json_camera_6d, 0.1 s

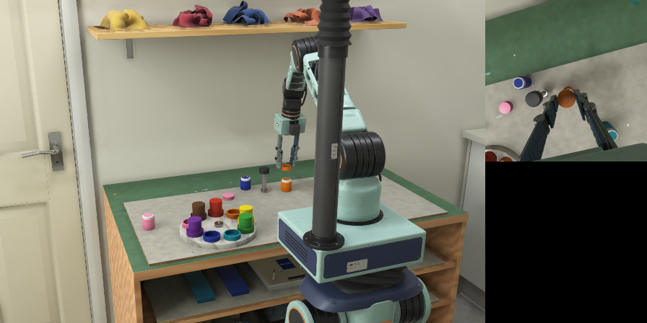R 156 1 1970, -6 89 46, 94 -11 33, 39. Base. Camera 1607, 0 -95 -32
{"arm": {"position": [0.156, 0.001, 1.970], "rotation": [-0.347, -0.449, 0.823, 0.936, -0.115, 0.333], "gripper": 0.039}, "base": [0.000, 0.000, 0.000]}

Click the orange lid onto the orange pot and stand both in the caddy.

{"arm": {"position": [0.160, 0.022, 1.978], "rotation": [-0.340, -0.455, 0.823, 0.939, -0.117, 0.323], "gripper": 0.026}, "base": [0.000, 0.000, 0.000]}
